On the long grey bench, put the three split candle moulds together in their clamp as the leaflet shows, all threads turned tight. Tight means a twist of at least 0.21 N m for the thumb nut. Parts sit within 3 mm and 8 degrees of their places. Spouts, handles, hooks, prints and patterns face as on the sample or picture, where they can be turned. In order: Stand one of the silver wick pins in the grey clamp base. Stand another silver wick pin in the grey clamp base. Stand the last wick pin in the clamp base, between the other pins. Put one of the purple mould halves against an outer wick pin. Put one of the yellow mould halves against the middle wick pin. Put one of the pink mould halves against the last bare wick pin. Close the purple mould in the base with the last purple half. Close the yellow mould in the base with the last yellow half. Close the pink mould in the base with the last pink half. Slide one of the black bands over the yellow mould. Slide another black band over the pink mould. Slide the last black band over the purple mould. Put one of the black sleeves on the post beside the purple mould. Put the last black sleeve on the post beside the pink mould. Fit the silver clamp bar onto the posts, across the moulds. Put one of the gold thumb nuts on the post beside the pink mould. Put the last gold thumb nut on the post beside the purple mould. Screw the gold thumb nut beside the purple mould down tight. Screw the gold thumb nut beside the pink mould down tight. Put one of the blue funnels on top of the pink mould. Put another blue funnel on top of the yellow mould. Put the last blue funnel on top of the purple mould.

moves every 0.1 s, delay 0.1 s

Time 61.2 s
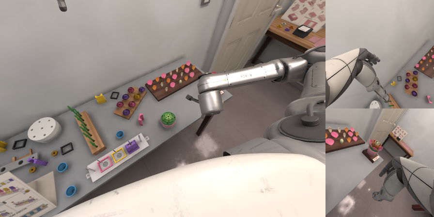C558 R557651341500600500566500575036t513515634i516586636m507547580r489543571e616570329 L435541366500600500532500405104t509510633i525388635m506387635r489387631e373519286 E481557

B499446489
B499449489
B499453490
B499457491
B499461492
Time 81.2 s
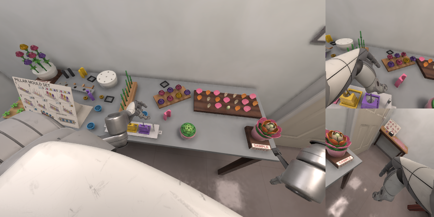C556 R617651267500600500600500504036t513515634i516586636m507547580r489543571e652570214 L479662354561577518527501404039t512487634i517412636m506453580r489457571e381622273 E528556

L521505513500528500500e491471555
L522505513500528499500e497470558
L523506513499528499500
L523507514499528500500
L523507514500527500500
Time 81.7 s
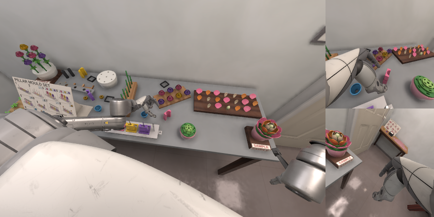C556 R617651267500600500600500504036t513515634i516586636m507547580r489543571e652570214 L492666359562577485476500403039t512487634i517412636m506453580r489457571e378607302 E528556

L523508514500527500500
L523509513500527500500
L522509513500526500500
L519510513500523500500
L514510511500517501500
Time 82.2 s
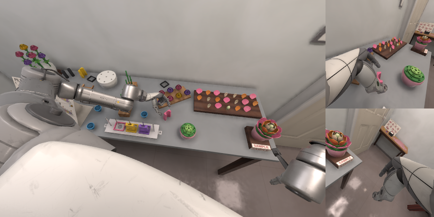C556 R617651267500600500600500504036t513515634i516586636m507547580r489543571e652570213 L505671364549576457433501426039t512487634i517412636m506453580r489457571e392590335 E528556

L509508507500512501500
L504504502
hold
hold
hold
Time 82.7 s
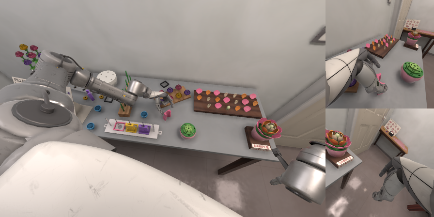C556 R617651267500600500600500504036t513515634i516586636m507547580r489543571e651570213 L507675367541576450423500436039t512487634i517412636m506453580r489457571e405584347 E528556

hold
hold
L501499499
hold
hold
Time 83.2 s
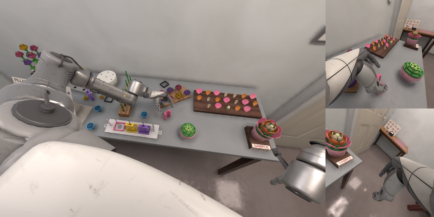C556 R617651267500600500600500504036t513515634i516586636m507547580r489543571e651570213 L508675367541576451423500436039t512487634i517412636m506453580r489457571e405584347 E528556

hold
L500506499500501500500
L501512499500502500500
L501516499
L499518499
L499516498
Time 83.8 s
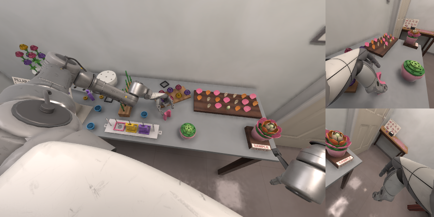C556 R617651267500600500600500504036t513515634i516586636m507547580r489543571e651570213 L508679367540576450422500438039t512487634i517412636m506453580r489457571e407586348 E528556

L499512499
L500506499
hold
hold
hold
hold
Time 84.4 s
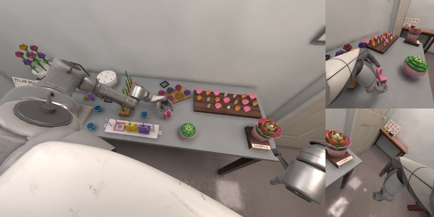C556 R617651267500600500600500504036t513515634i516586636m507547580r489543571e651570213 L508685367540576450422500437039t512487634i517412636m506453580r489457571e409591347 E528556

L499499499
L498498499
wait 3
Lt500498500i499503500
Lt501497500i500505500
hold
Li500505500
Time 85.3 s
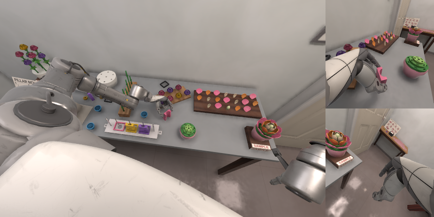C556 R617651267500600500600500504036t513515634i516586636m507547580r489543571e651570213 L508685367540576450422500437035t513485634i516415636m506453580r489457571e409590347 E528556

Lt500498500i500506500
Lt500498500i500506500
L500500499t501497500i500506500
Lt501496500i500506500
Lt500499500i500502500
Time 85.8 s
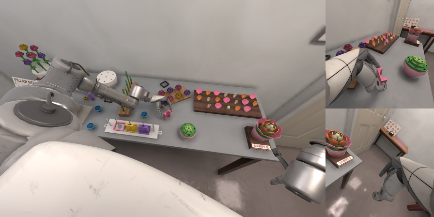C556 R617651267500600500600500504036t513515634i516586636m507547580r489543571e651570213 L508685367540576450422500437030t513483634i516422636m507453580r489457571e409591347 E528556

Lt500495500i500506499r500500499
Lt500491499i501510498m500500497r500500497
Lt500488498i501512497
Lt500488498m500500496r500500497
Lt501487498i501514497m500500497r500500497
Lt501486498m500500497r500500497
Lt501487498m500500497r500500497
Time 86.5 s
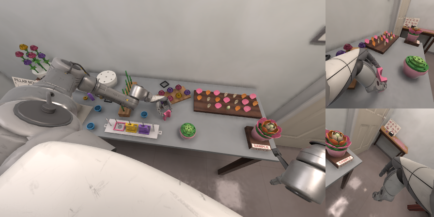C556 R617651267500600500600500504036t513515634i516586636m507547580r489543571e651570213 L508685367540576450422500437028t513482634i516424635m507453575r489457567e409591347 E528556

Lt501487498i502513497m500500497r500499497
Lt501487498m500500497r500499497
L500494499t501487498m500500497r500499497
L499487499t500487498m500500497
L494478497500496500500t500487498m500499497r500499498
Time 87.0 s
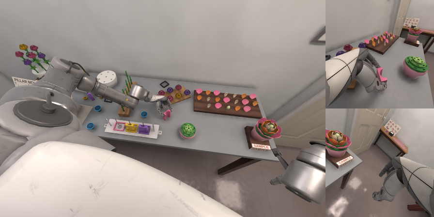C556 R617651267500600500600500504036t513515634i516586636m507547580r489543571e651570213 L508683366540576450422500437028t513482634i516424636m507453570r489455562e408590347 E528556

L485470493500488500500t500487498
L475468490500481500500t500487498m500499499r500499499
L468470487500476499500t500487498r500499499
L465473486500473499500t500487498e448526432
L464476487500471500500t500487498e458527429
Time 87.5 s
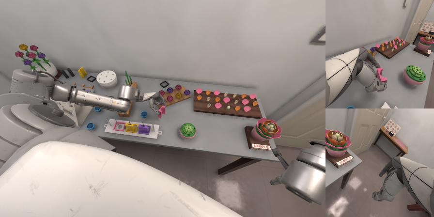C556 R617651267500600500600500504036t513515634i516586636m507547580r489543571e652570213 L497668363553577464444500417028t513482634i516424635m507452568r489454560e388590331 E528556

L466479488500471499500t500487498e469527430
L467481487500471499500t500487498
L466483487500471500500t500487498
L466484487500471500500t500487498
L467484486501471499500t500487498
